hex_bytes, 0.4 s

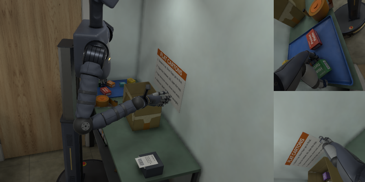R 169 769 1349, 2 4 100, 95 32 -3, 30, tips 56 104 74, 27 143 97, 4 154 102, -18 145 98, -40 125 83. L -251 1119 2043, -8 93 35, -69 -31 65, 70, tips 15 -4 124, 21 -89 126, 4 -89 125, -12 -90 122, -28 -91 108. Base. Camera 1153, 4 50 87, 100 -8 0

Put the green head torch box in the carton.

800800800800800800B0E8008008008008008008008008008008008008008008007FC7FC80680080080060B8017B78008008248008008488018008318007FE87A80C800800800
